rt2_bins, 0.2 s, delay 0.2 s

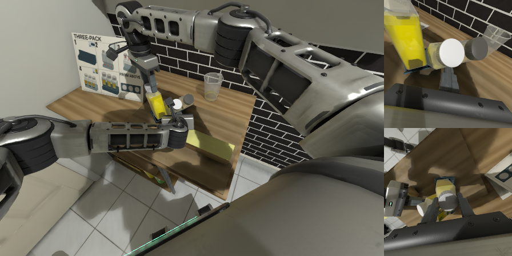R 578 -61 198, -1 2 -100, 94 34 0, 43. L 490 -140 89, 82 -31 -49, -35 -94 0, 0. Base. Head -24 52. Camera 109 -31 498, 56 -25 -79, -41 -91 0

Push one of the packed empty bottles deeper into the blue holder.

0 132 129 127 128 128 128 178 132 130 131 128 128 128 255 128 128 128 128 128
